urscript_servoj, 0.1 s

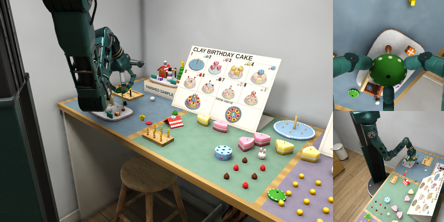R joints -72 13 123 -26 -103 -152, 239 339 110, 0 0 -100, -86 -50 0, 51, tips 0 -34 141, 29 17 141, -29 17 141. Torso joints 644. Base. Camera 100 -760 498, 27 87 -41, 96 -29 0
servoj([-1.2597, 0.2332, 2.1533, -0.4573, -1.8016, -2.6509])
rq_move(166)
set_thumb([0.000, -0.034, 0.141])
set_index([0.029, 0.017, 0.141])
set_middle([-0.029, 0.017, 0.141])
set_torso([0.644])
set_base([0.000, 0.000, 0.0000])

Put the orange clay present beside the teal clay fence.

servoj([-1.2615, 0.2306, 2.1450, -0.4607, -1.7956, -2.6484])
rq_move(192)
set_thumb([0.000, -0.032, 0.141])
set_index([0.026, 0.014, 0.140])
set_middle([-0.025, 0.015, 0.140])
